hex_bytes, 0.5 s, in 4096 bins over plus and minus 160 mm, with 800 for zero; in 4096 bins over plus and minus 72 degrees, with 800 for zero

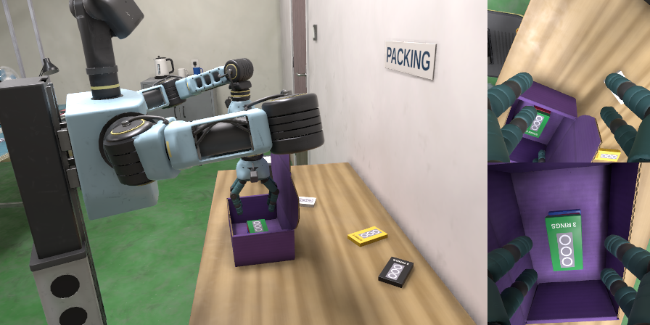R 0 432 901, 0 100 1, -100 0 -4, 65, tips 19 -41 131, 19 41 131, -19 40 131, -19 -40 131. L -23 328 1150, 0 100 0, 86 0 52, 65, tips 19 41 131, 19 -41 131, -19 -40 131, -19 41 131. Base. Camera 548, -2 33 94, 100 7 0

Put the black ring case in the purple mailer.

DB66EB4307FD7F593D6928008008008008008008008008008008008007FB7FE7FE800800800682800800800800800800800800800800800800800800800
